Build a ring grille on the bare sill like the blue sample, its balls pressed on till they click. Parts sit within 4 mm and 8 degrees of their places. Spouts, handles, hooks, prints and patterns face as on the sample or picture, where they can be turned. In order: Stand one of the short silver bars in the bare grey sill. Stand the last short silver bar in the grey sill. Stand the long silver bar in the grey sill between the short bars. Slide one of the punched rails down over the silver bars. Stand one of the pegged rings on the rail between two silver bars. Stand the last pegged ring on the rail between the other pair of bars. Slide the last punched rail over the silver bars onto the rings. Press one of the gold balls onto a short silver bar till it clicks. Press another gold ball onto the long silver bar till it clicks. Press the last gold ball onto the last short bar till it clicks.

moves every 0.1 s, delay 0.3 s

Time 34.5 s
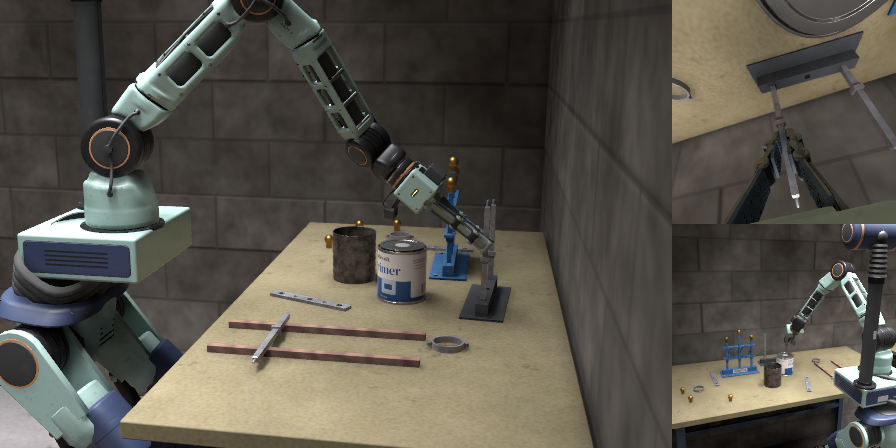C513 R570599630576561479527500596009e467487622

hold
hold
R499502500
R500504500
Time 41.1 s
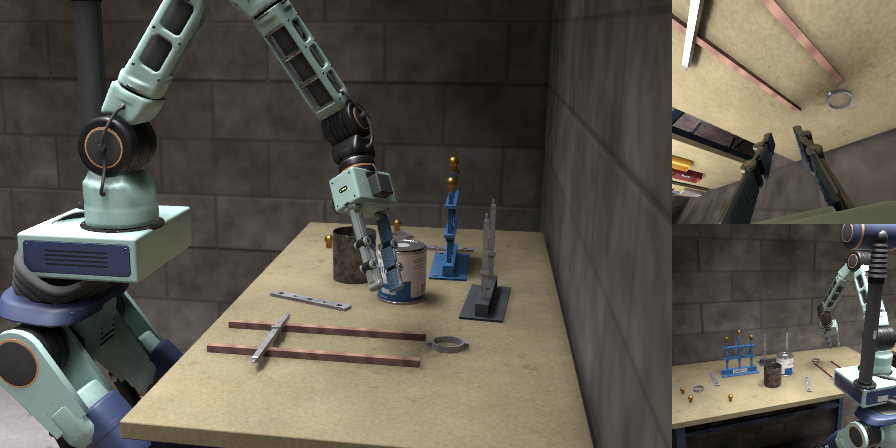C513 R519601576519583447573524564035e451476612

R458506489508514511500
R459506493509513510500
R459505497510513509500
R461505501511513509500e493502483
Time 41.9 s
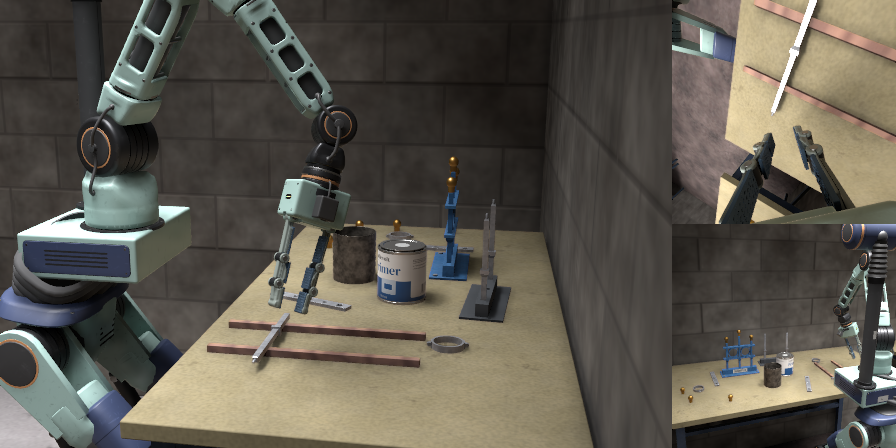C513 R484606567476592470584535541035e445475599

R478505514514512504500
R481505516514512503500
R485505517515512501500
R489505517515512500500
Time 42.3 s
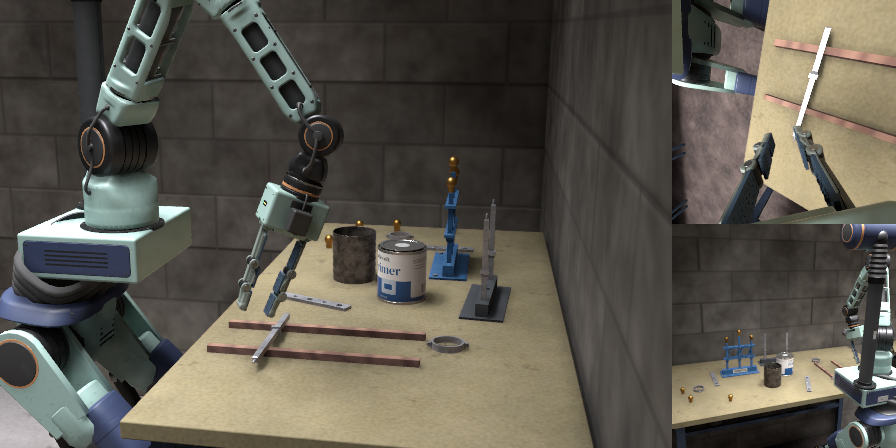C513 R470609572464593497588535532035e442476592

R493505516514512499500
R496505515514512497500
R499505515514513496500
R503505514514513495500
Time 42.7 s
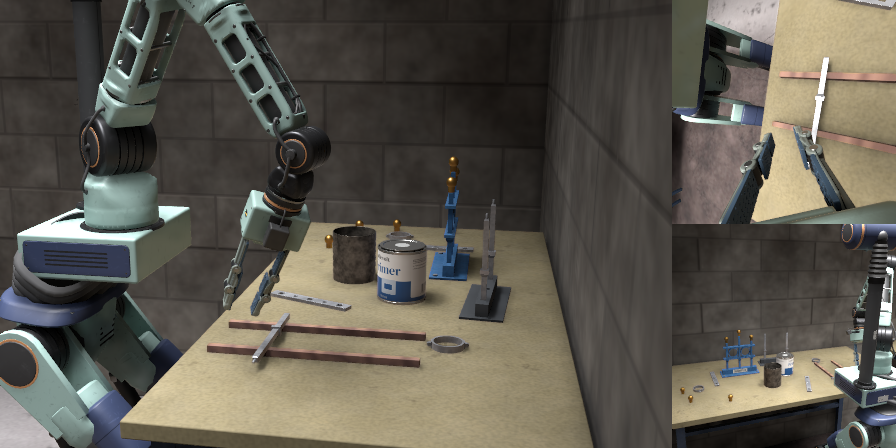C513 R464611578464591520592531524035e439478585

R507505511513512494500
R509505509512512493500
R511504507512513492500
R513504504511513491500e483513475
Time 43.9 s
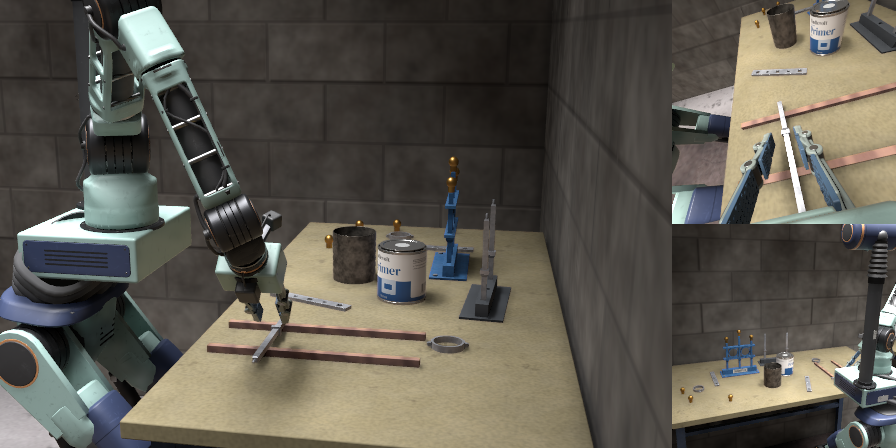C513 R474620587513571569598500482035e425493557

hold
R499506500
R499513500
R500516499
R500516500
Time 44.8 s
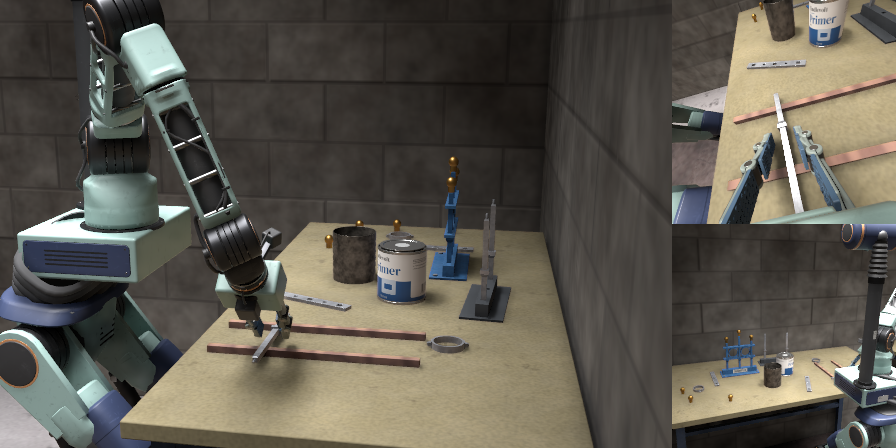C513 R474626587513571569598500482035e427499552

hold
R500500500500500500465
hold
hold
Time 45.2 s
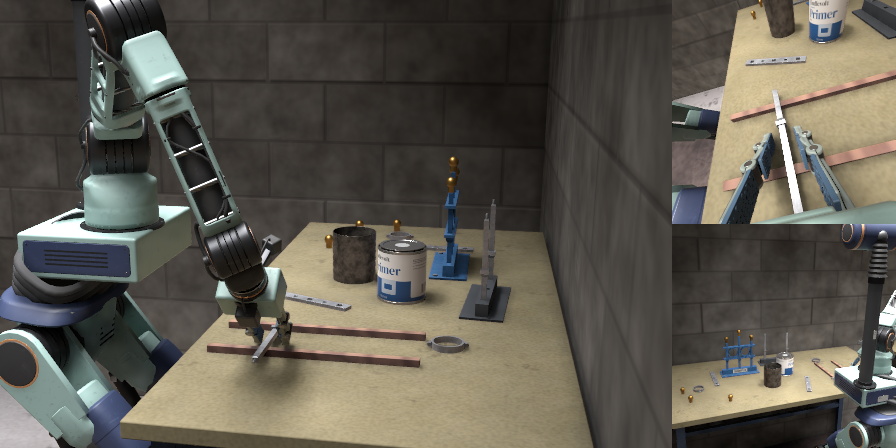C513 R474629587513571569598500482035e428501551

hold
hold
hold
hold
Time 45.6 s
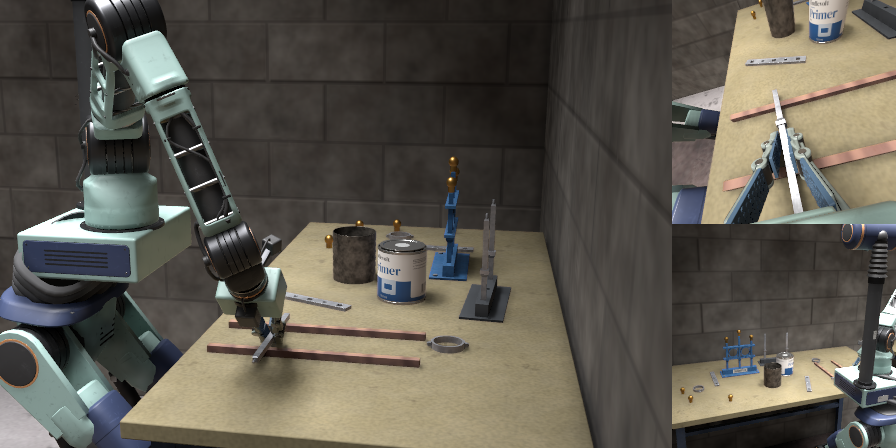C513 R474629587513571569598500482013e428501551

hold
R500492500
R501482500
R502468502499500499500
R505459504498499497500
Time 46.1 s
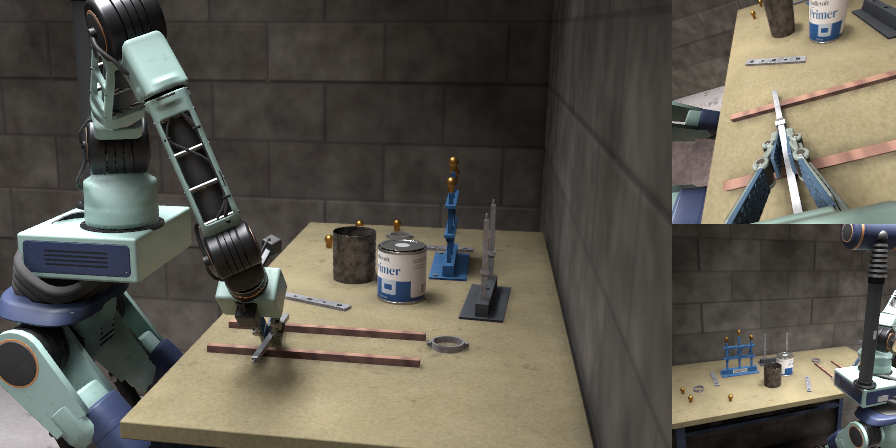C513 R474629587513571569598500482009e428501551

R512453508496497494500
R519453512495495492500
R524454514493494490500e488470537
R526455515492494489500
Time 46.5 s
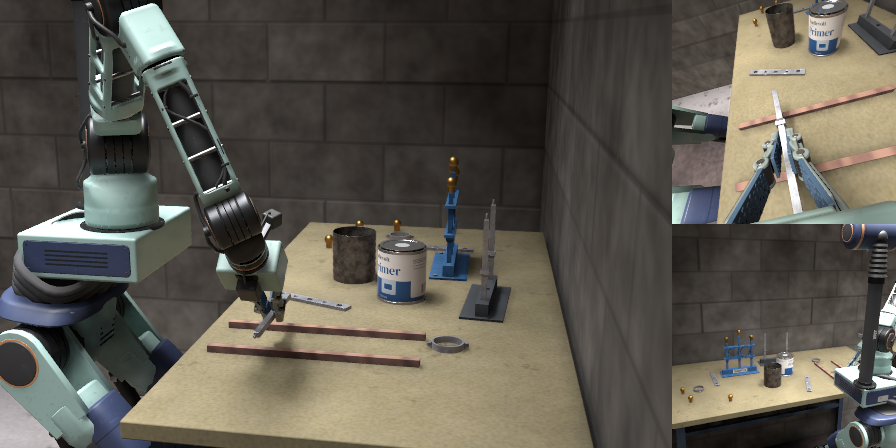C513 R475616588514573567598497482009e425490560

R527457517491494488500
R529459518491493488500
R530462518490492488500
R531466518489492488500
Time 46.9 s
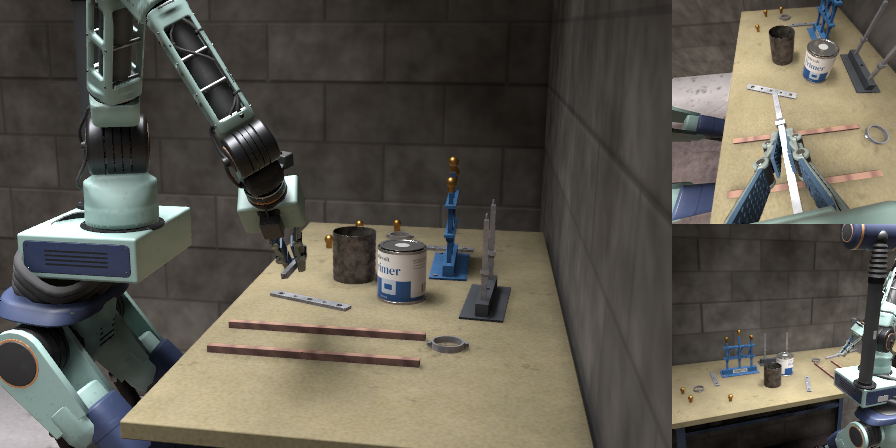C513 R484598593518577561598484491009e420475578

R532470518489492488500
R531474519489491488500
R530478519488491488500
R531480519487492488500
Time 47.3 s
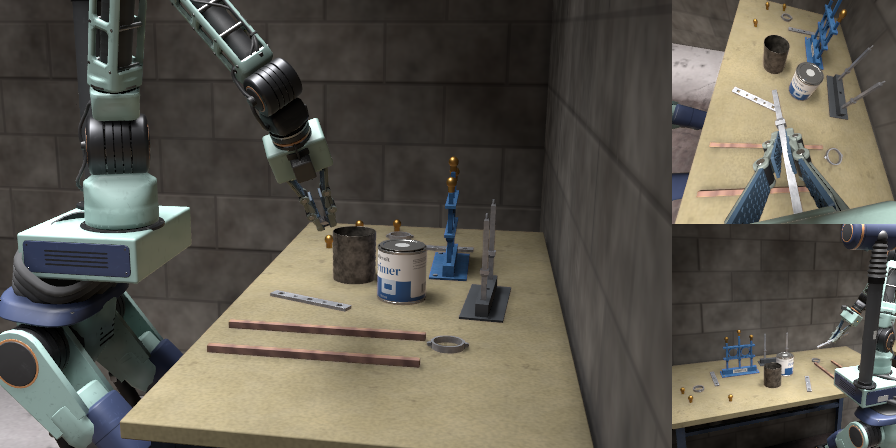C513 R498579602527583549593465508009e417467597

R532484518487492489500
R531487517488491490500
R531488518487491491500
R530490518486492491500
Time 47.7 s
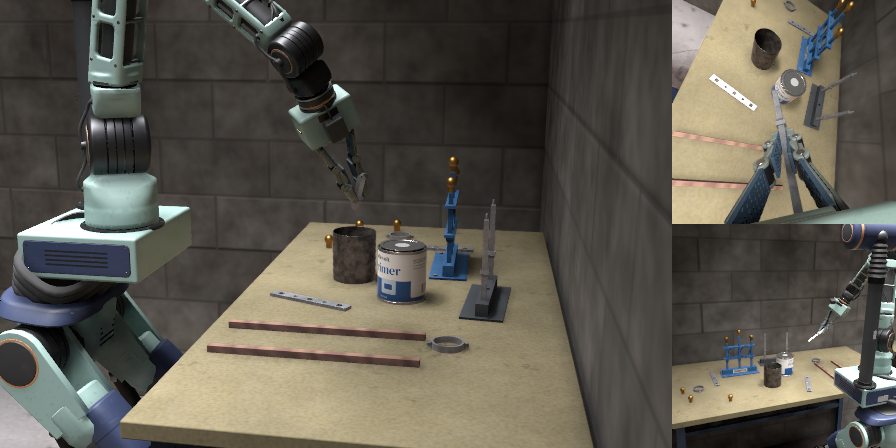C513 R512569610536586537584453528009e416464609

R531492518486492491500
R531493519486491491500
R532495519486491491500
R530497518486492492500
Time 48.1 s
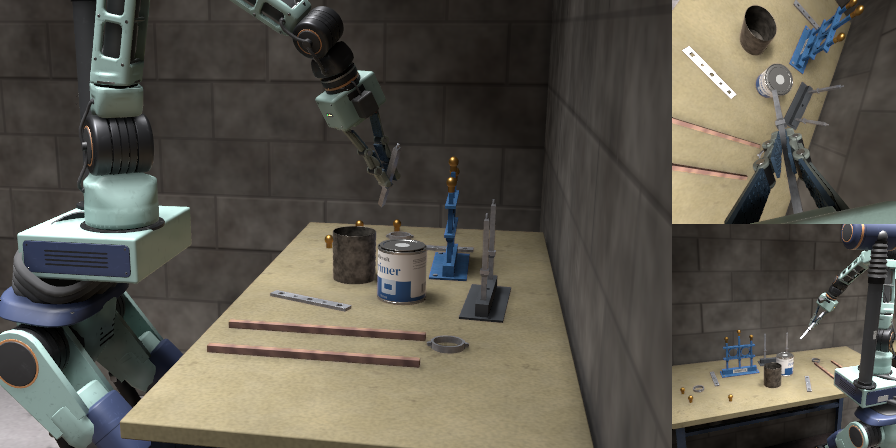C513 R526564618544587524572450549009e418464612

R531501518485491493500
R532504519485491493500
R531509519485492493500
R530512518484492493500
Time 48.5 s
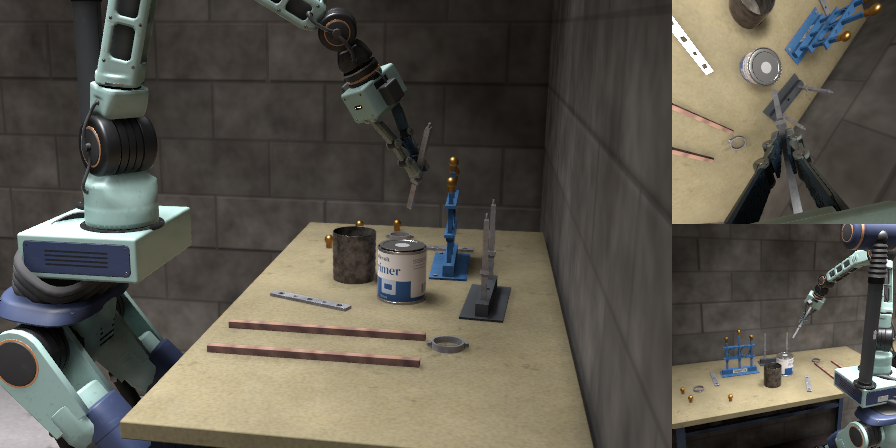C513 R540562626552585511558455568009e424465611

R530517518484492494500
R531522518484493495500e535515520
R531529517483493495500
R530533516483493495500
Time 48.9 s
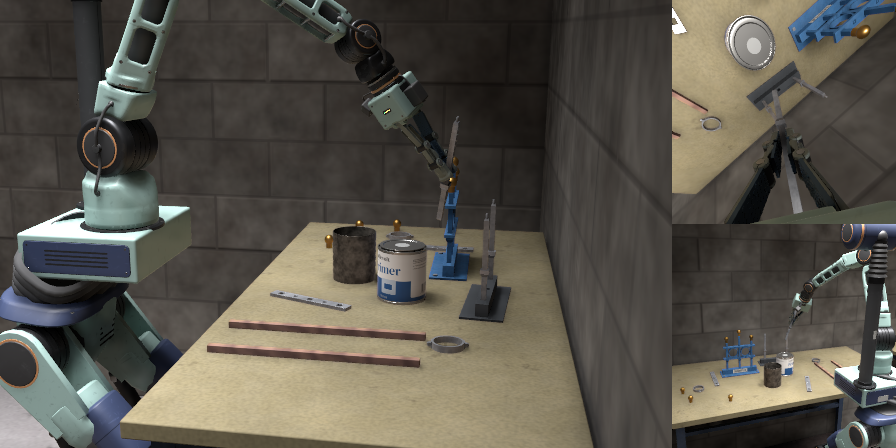C513 R554566635559581499544468584009e437469615

R527536515485493496500
R523536512487495497500
R514533506492497497500
R505527501496499498500
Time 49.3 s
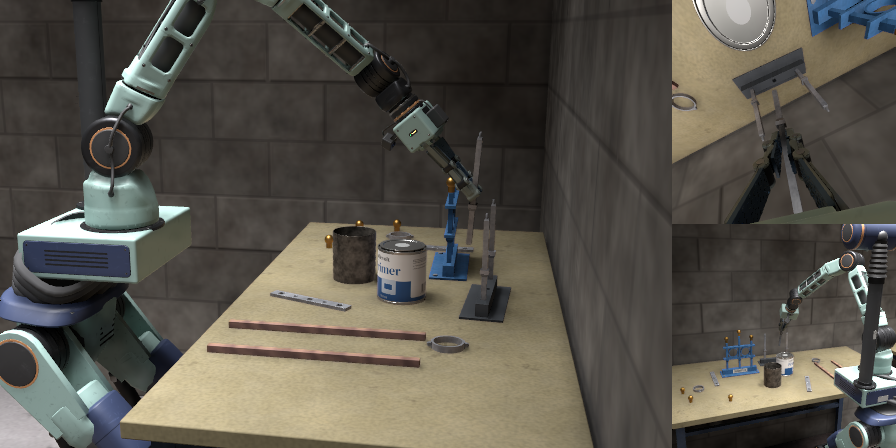C513 R568578644565575487532488594009e454477626

R500518497
R500512496
R499507497
R499503498
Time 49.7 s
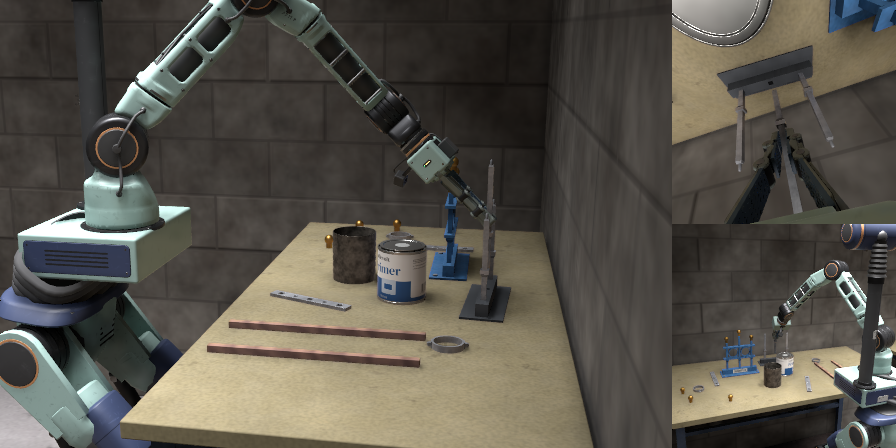C513 R575592648569570482527499596009e464487635

hold
hold
hold
R500502500
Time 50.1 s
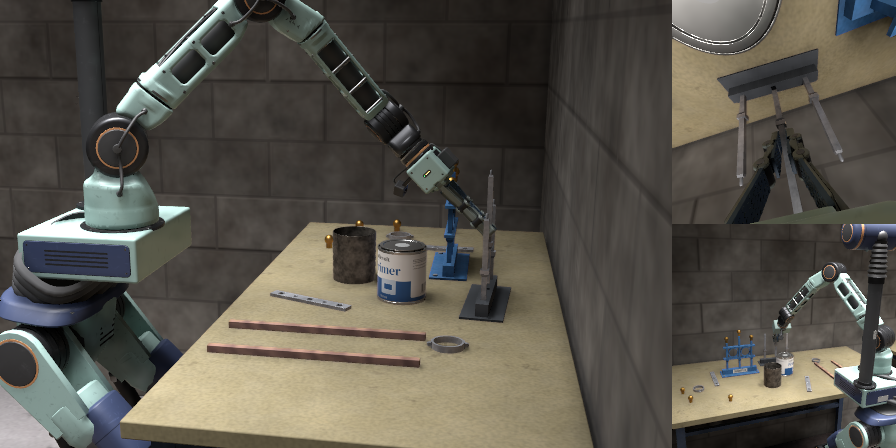C513 R574596647569570481527499596009e466488636

R500505499
R500506499
R500505500
R500504501
R500503500
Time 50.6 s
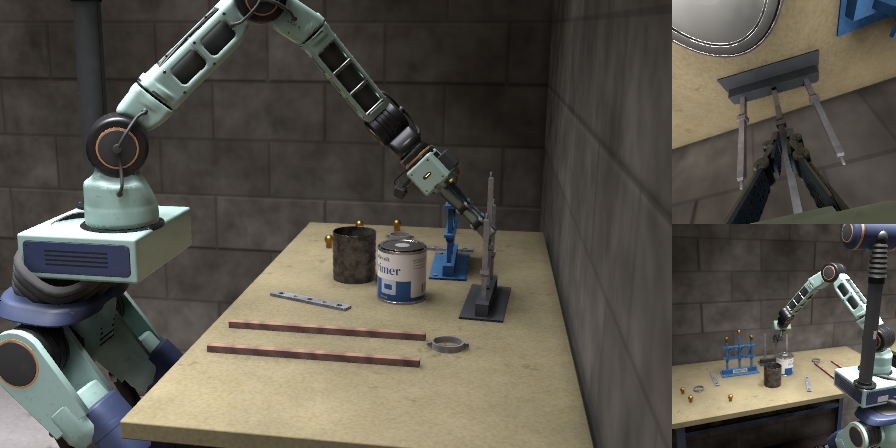C513 R575597647569570481527500596009e467489636

hold
R499501500
hold
R500500500
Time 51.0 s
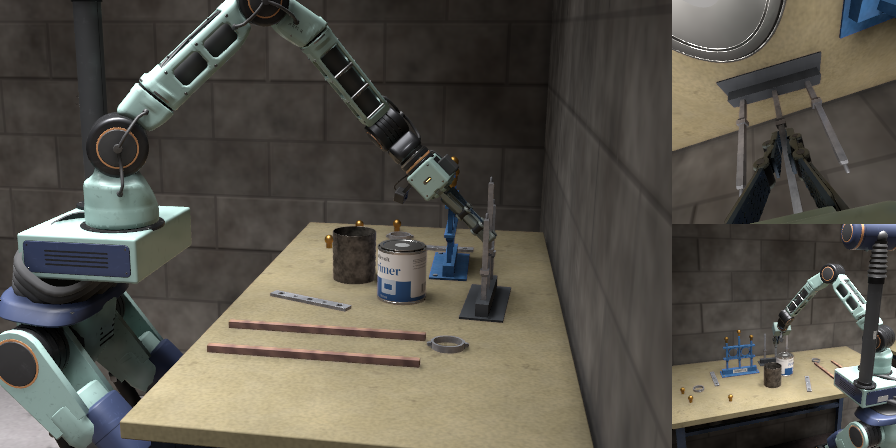C513 R575599647569570481527500596009e468490637

hold
hold
R500503500e503502497
R500508500
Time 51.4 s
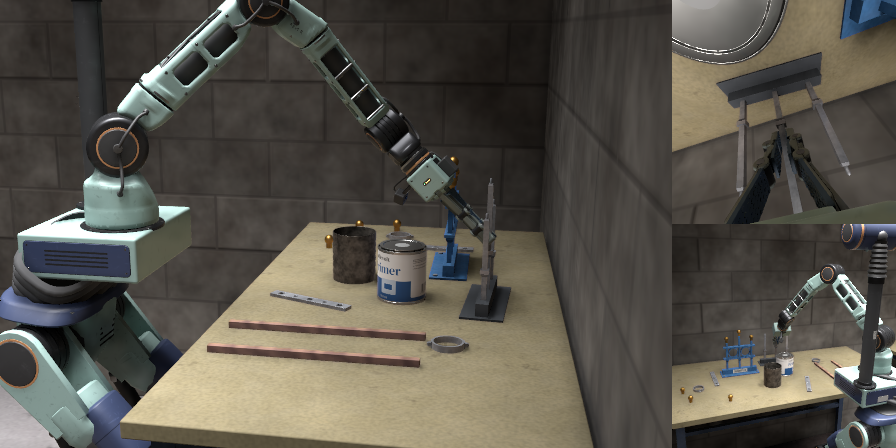C513 R575600647569570481527500596009e468490637

R500510500500499500500
R500509500
R500506499
R500504500500500500526
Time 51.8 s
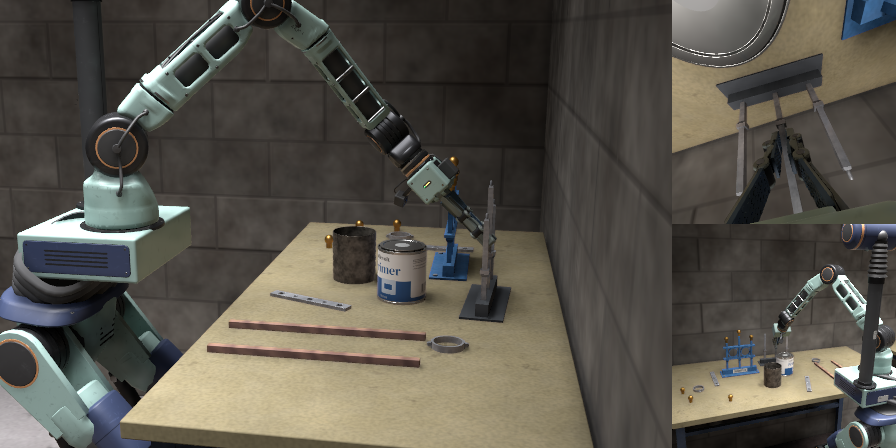C513 R575602647569570481527500596009e469491636

R500501500
hold
hold
hold
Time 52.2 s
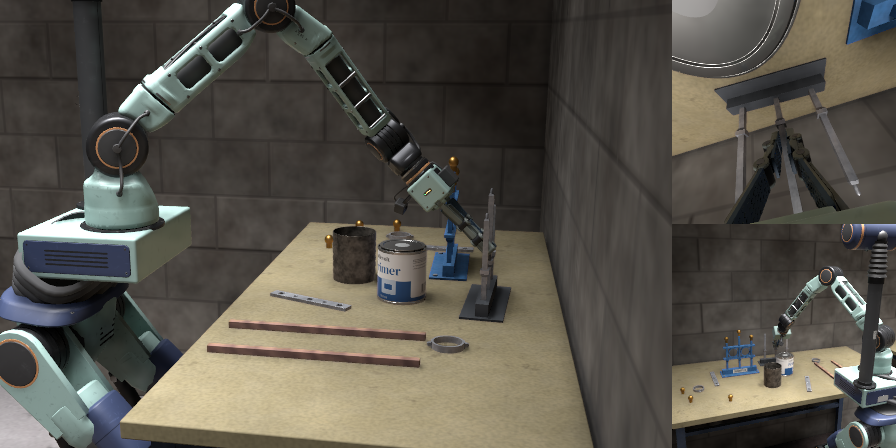C513 R575605647569570482526500596009e470493637

hold
hold
hold
R494495501
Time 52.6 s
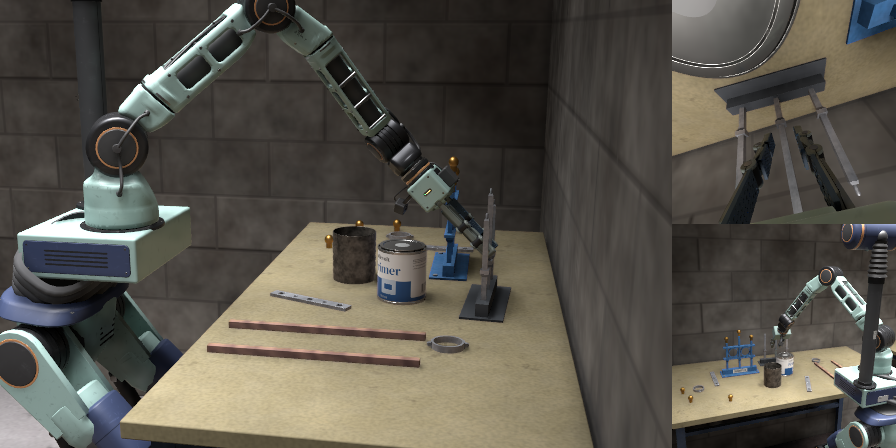C513 R575605647569570482526500596035e470493637

R488488503
R480479506
R475475504500501501500
R474481489498505504500
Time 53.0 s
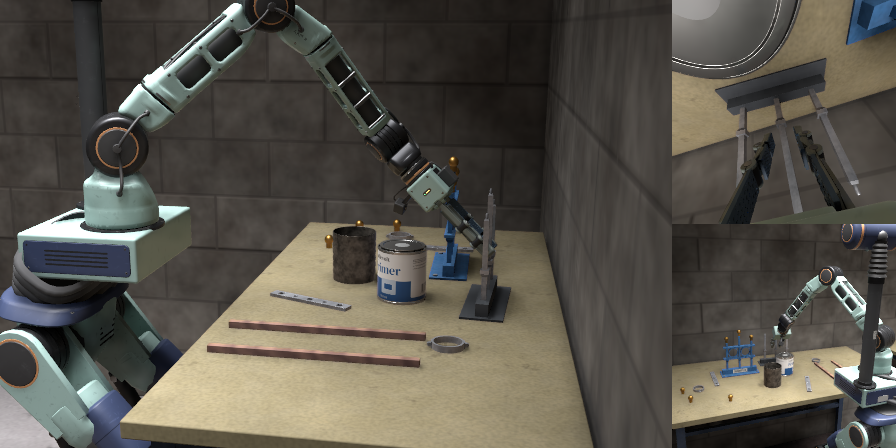C513 R574604647569570482526500596035e470492637

R476491472495509507500
R479502462494511510500
R479508459494512512511
R476510460495513514500
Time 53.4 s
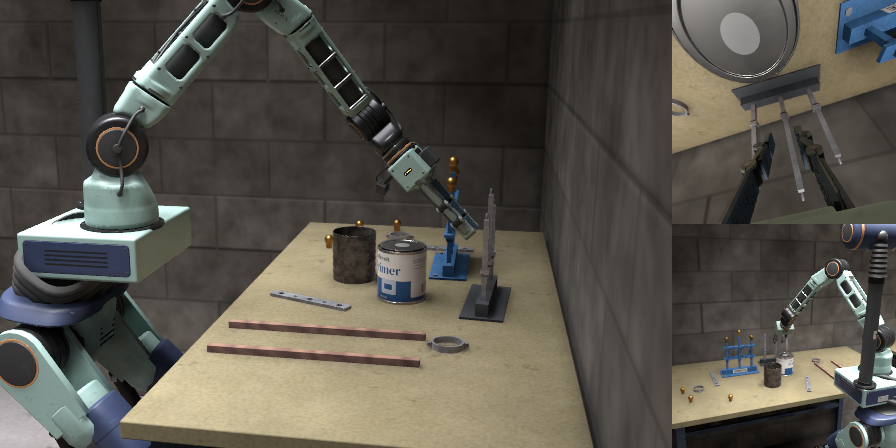C513 R564595647567571479529501596035e461483636

R473510465496512515500
R471510469497511515500
R469510473498510516500
R467509479500509517500
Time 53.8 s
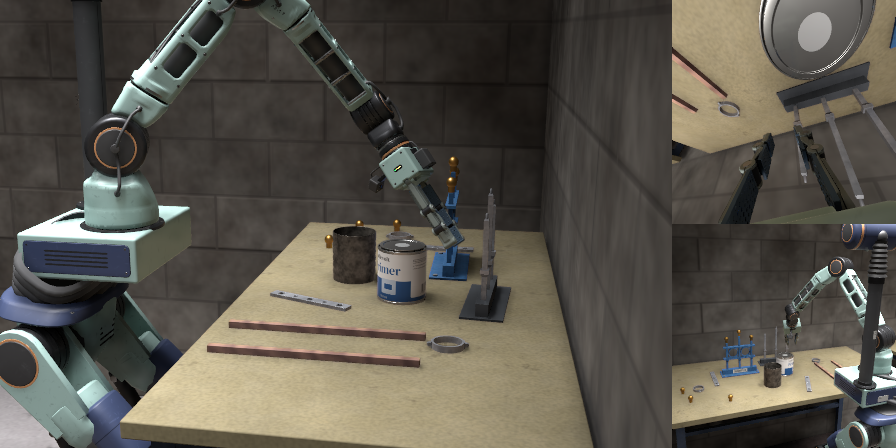C513 R554597630549579463544515589041e460482631

R466508484502508517500
R466508488503508517500
R466509492503507516500
R466509496505507516500e507506484
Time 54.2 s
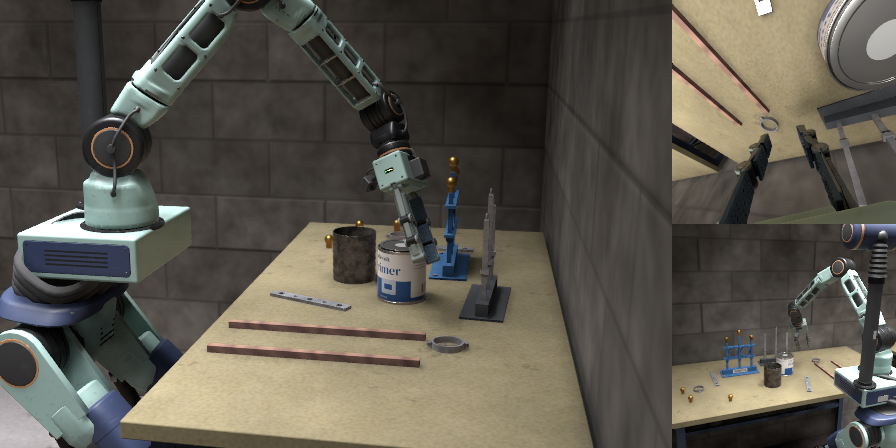C513 R540601618523586455551529581046e462484626

R467508500506507516500
R468507503508506516500
R468508508509505516500
R470508510510505515500
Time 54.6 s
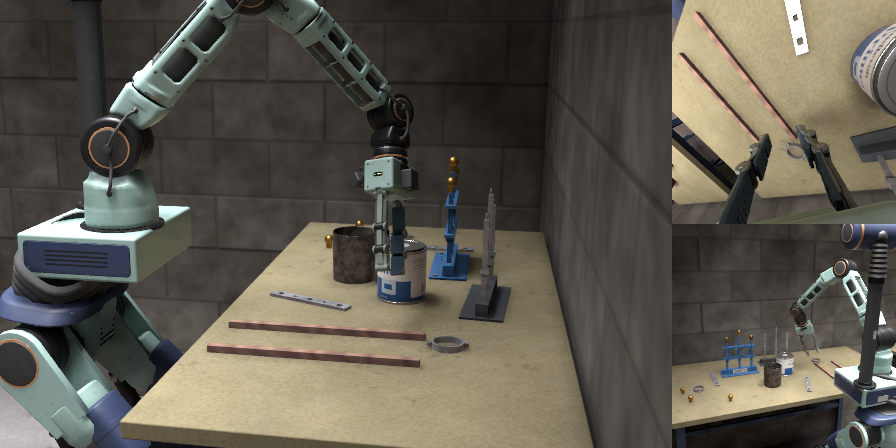C513 R525605615496591459552537577046e464485620

R472508513511505514500
R475507515512505513500
R477507517513504513500
R479507519514504512500
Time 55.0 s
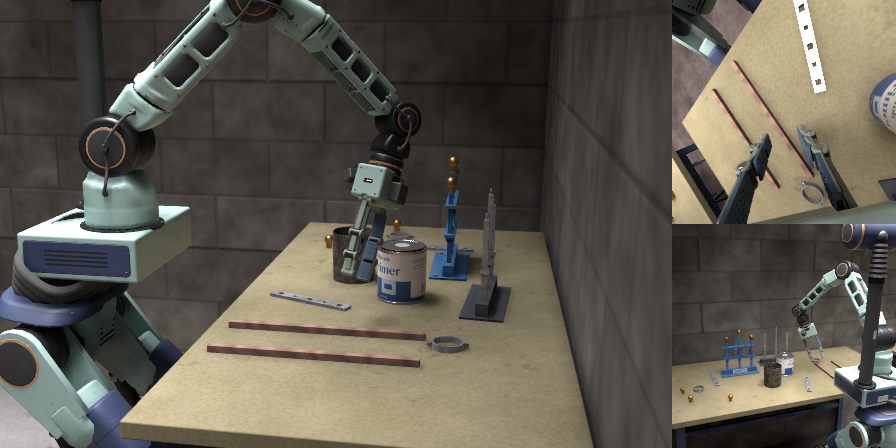C513 R511608618472592473549538578046e467488614

R482507521514504511500
R485506522515504510500
R488507523516504508500e508517478
R489507523517504507500
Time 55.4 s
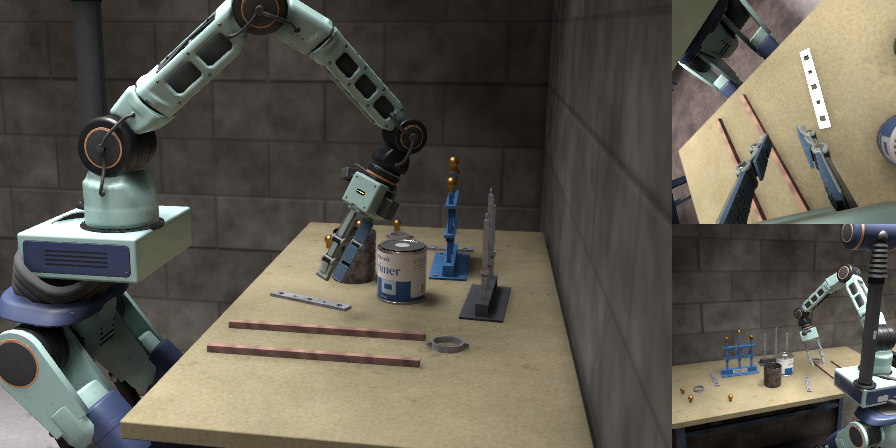C513 R501612625453588493547531582046e471493607

R492506523517504507500
R495506523517504506500
R497508522516504505500
R499511515511504503500
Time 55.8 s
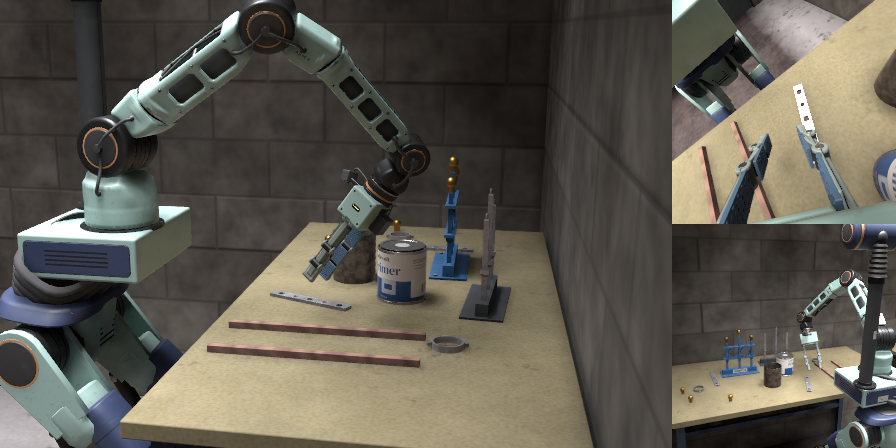C513 R495614634444582513548520585046e474500599

R500514509507503501500
R500511504
R500507501501500500500
hold
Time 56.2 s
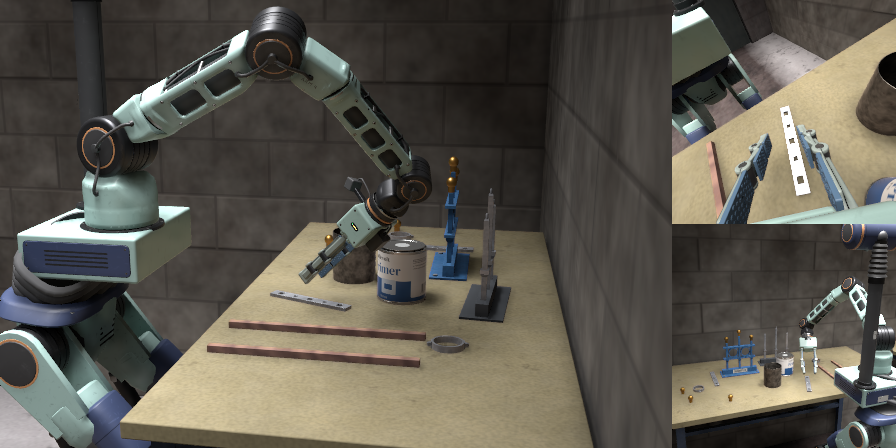C513 R493618644439570536553502585046e478509592

hold
hold
R499506499
R499512499
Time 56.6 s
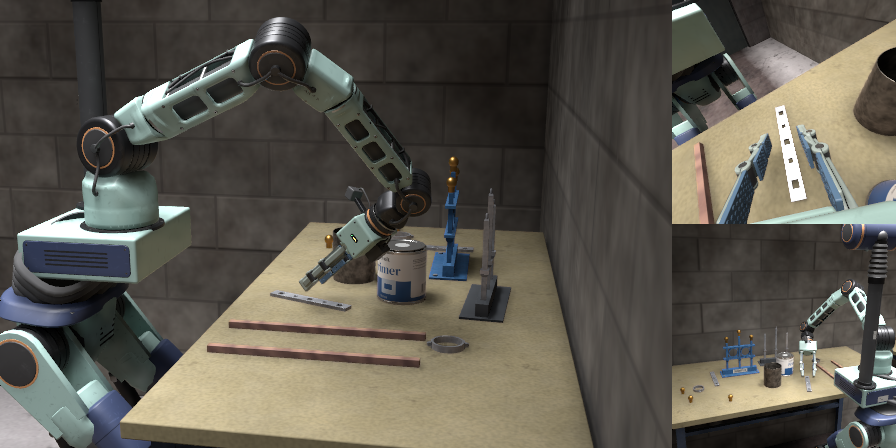C513 R493622646439569539553500585046e479513591

R500516500
R500516500
R500512500
R501507500
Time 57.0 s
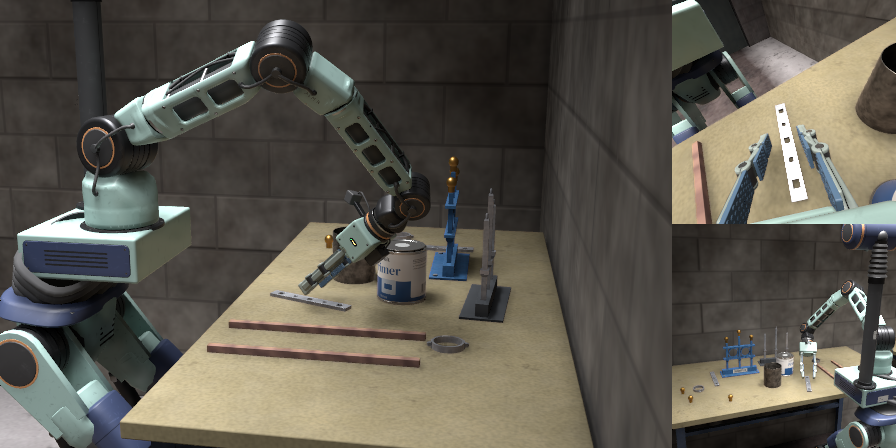C513 R493624645439569539554500584046e480514591

hold
hold
R500500500499500500490
R500500500499500500490
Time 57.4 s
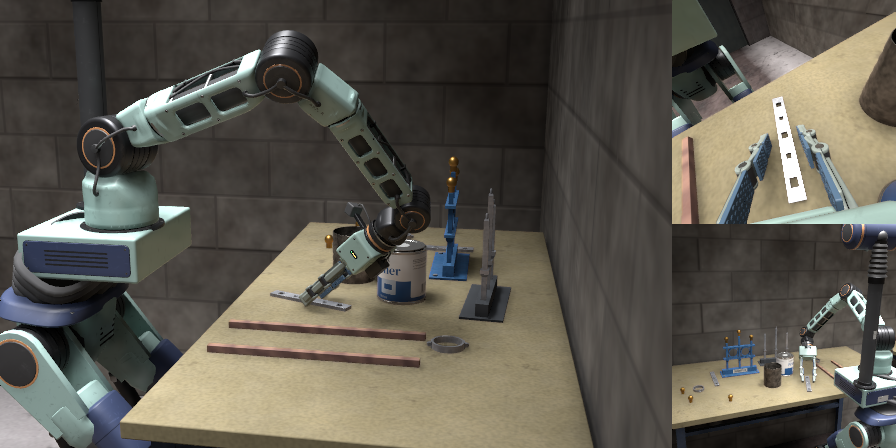C513 R493629645439569539553500585046e482518591

R500500500500500500460
R500501500500500500461
R500500500
hold
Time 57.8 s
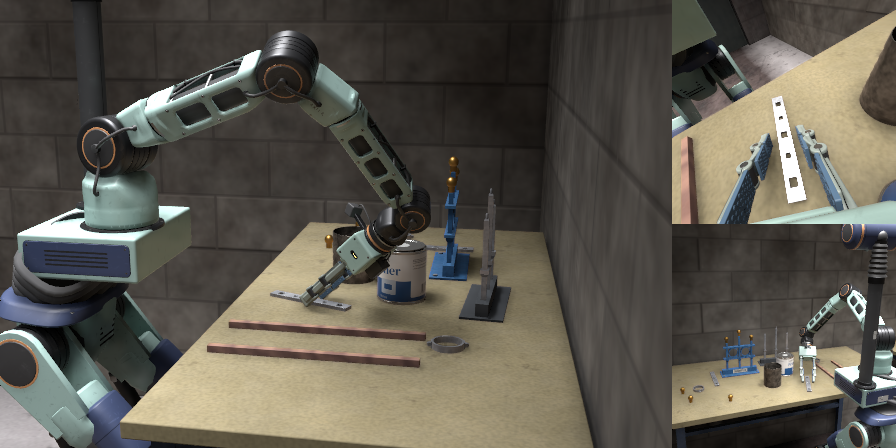C513 R493629645439569538553500585039e482518591

hold
hold
R500494500
R500486500
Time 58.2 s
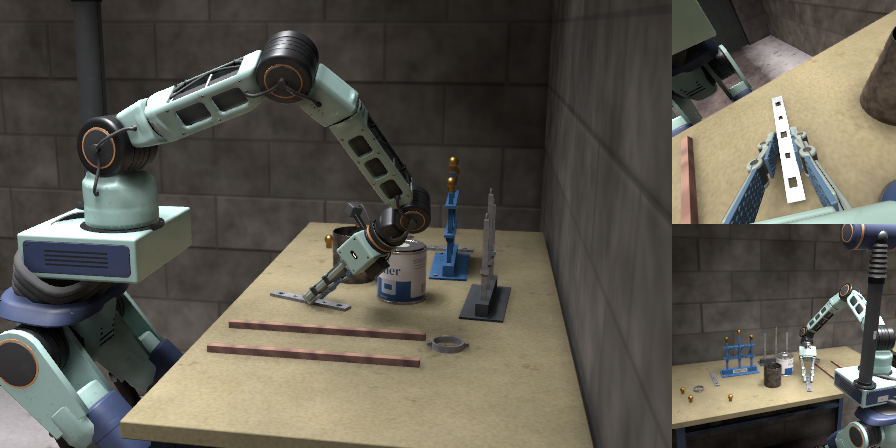C513 R493630645439569539553500585022e482518591

R499474501
R500464500e487478496
R500457500
R500454500
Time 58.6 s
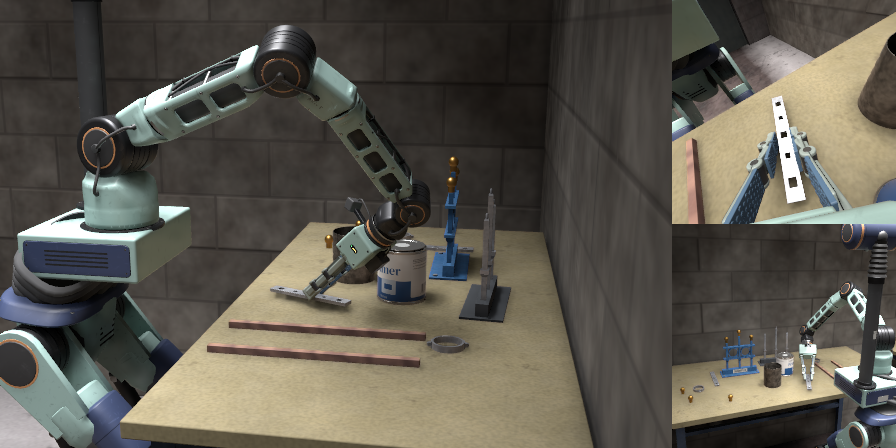C513 R493627645439569538553500585022e481516591

R499454501501500501500
R500453500
R500454500
R500458500
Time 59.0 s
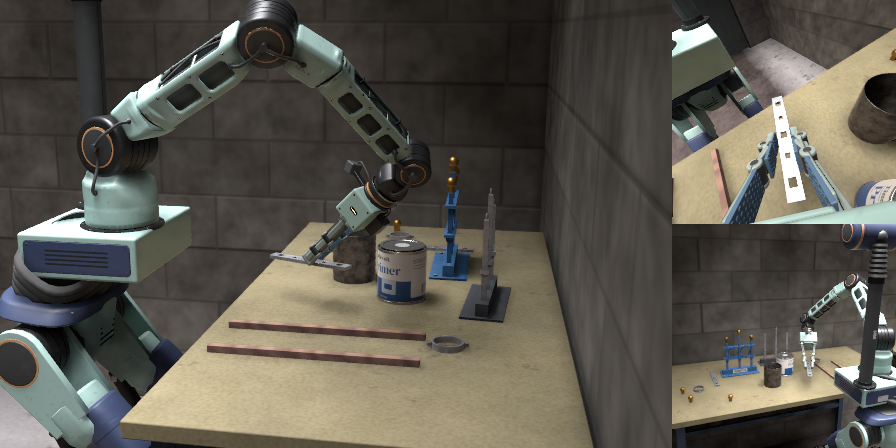C513 R493609645439570538553500584022e474504591

R500469501
R500481500
R500491500
hold
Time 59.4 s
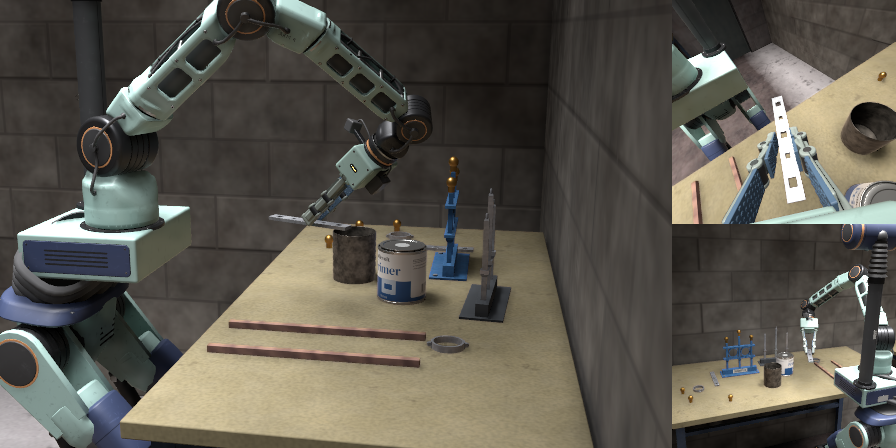C513 R493589645439569539554500584022e466493593

hold
hold
hold
B500501500
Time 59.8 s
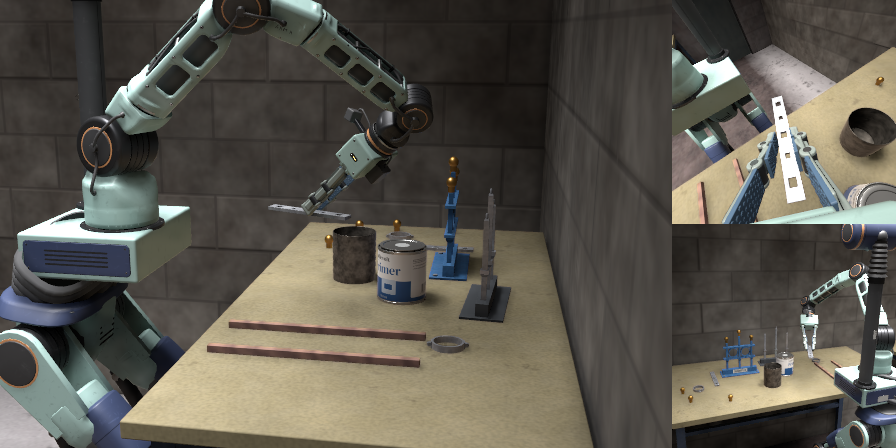C513 R493584646439569539553500584022e465491594

B500505500
B500511500
B500516500
B500521500
B500525500
